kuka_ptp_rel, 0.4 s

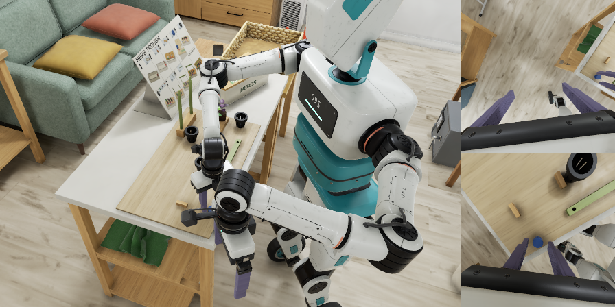R joints 80 15 -97 90 -100 80 -26, 437 -21 850, 0 0 -100, -98 -21 0, 52. L joints 106 52 -90 84 -82 103 -146, 504 327 1088, 0 0 -100, 0 -100 0, 128. Torso joints 394. Base. Camera 673 738 1874, -25 -67 -70, -95 32 4

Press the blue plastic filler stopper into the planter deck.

R: PTP_REL {A1 -1.54, A2 -0.43, A3 -1.01, A4 -1.29, A5 -1.34, A6 -1.52, A7 -0.39}
L: PTP_REL {A1 0.01, A2 0.03, A3 0.00, A4 0.05, A5 0.00, A6 0.00, A7 0.02}
